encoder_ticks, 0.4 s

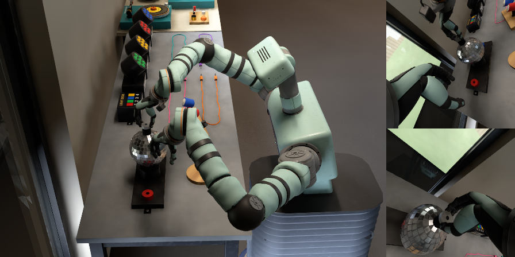R joints 131 39 -83 83 123 -118 132, 580 -13 240, -3 0 -100, 92 -38 -3, 23, tips 13 21 104, 20 56 105, 6 56 105. L joints 95 79 -41 112 127 -96 50, 510 187 253, 0 0 -100, -78 62 0, 44, tips 13 -11 104, 20 -67 106, 5 -68 105. Torso joints 141. Base. Camera 428 1316 1149, 0 -82 -57, -100 2 -1
3539,2488,1104,2994,3442,710,3549,23,13,21,104,20,56,105,6,56,105,3130,2947,1580,3317,3493,955,2622,44,13,-11,104,20,-67,106,5,-68,105,141,0,0,2048

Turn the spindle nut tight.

3659,2354,890,2806,3717,586,3868,8,16,47,94,18,43,101,5,43,99,3133,2945,1579,3317,3492,954,2625,44,13,-11,104,20,-67,106,5,-68,105,141,0,0,2048
